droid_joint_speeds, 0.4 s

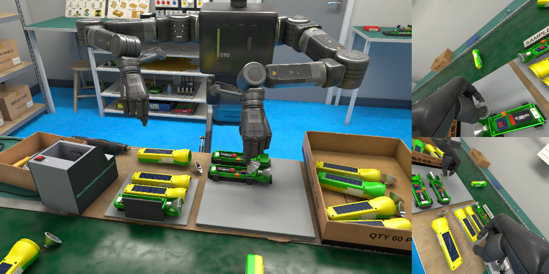R joints 94 74 -87 121 75 -57 26, 460 -267 914, 0 1 -100, 90 43 0, 5, tips 15 33 125, 16 61 126, 7 44 74, -10 40 66, -21 39 60. L joints 86 23 -88 97 44 -85 83, 554 48 860, 1 2 -100, -99 -12 -1, 0, tips 15 -36 124, 16 -58 126, 6 -44 68, -10 -40 60, -21 -39 55. Torso joints 231. Camera 1252 3 1322, -86 -9 -50, -10 99 1

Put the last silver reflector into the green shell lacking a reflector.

[0.00, 0.00, 0.00, 0.00, 0.00, 0.00, 0.00, 0.96, 0.000, 0.000, 0.000, 0.000, 0.000, 0.000, 0.000, 0.000, 0.000, 0.000, 0.000, 0.000, 0.000, 0.000, 0.000, 0.34, -0.42, -0.80, 0.50, 0.16, -0.86, 0.08, 1.00, 0.000, 0.000, 0.000, 0.000, 0.000, 0.000, 0.000, 0.000, -0.008, 0.000, -0.002, -0.004, -0.001, -0.003, -0.006, -0.001]
